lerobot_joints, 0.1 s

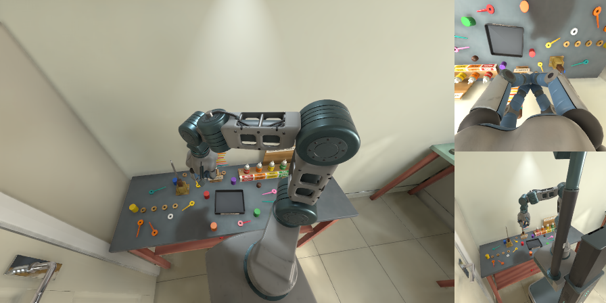R joints 41 -102 -1 113 17 63 7, 395 148 264, 15 0 -99, 77 62 12, 0, tips 0 -8 156, 9 0 157, 0 10 158, -9 0 157. Torso joints 577. Base. Camera 17 144 789, 66 -16 -73, -23 -97 0
{"j1.pos": 41.1, "j2.pos": -101.8, "j3.pos": -1.4, "j4.pos": 112.7, "j5.pos": 17.2, "j6.pos": 63.2, "j7.pos": 6.6, "grip.pos": 0, "thumb_x.pos": 0.0, "thumb_y.pos": -7.6, "thumb_z.pos": 155.5, "index_x.pos": 8.8, "index_y.pos": 0.0, "index_z.pos": 156.9, "middle_x.pos": 0.0, "middle_y.pos": 9.9, "middle_z.pos": 157.9, "ring_x.pos": -9.1, "ring_y.pos": 0.0, "ring_z.pos": 157.1, "t1.pos": 577.3, "forward.pos": 0.0, "left.pos": 0.0, "turn_left.pos": 0.0}

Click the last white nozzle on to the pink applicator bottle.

{"j1.pos": 47.5, "j2.pos": -99.7, "j3.pos": -6.3, "j4.pos": 118.1, "j5.pos": 13.3, "j6.pos": 62.8, "j7.pos": 1.8, "grip.pos": 0, "thumb_x.pos": 0.0, "thumb_y.pos": 24.4, "thumb_z.pos": 129.5, "index_x.pos": -39.2, "index_y.pos": 0.0, "index_z.pos": 104.9, "middle_x.pos": 0.0, "middle_y.pos": -41.6, "middle_z.pos": 102.4, "ring_x.pos": 39.3, "ring_y.pos": 0.0, "ring_z.pos": 107.1, "t1.pos": 577.3, "forward.pos": 0.0, "left.pos": 0.0, "turn_left.pos": 0.0}
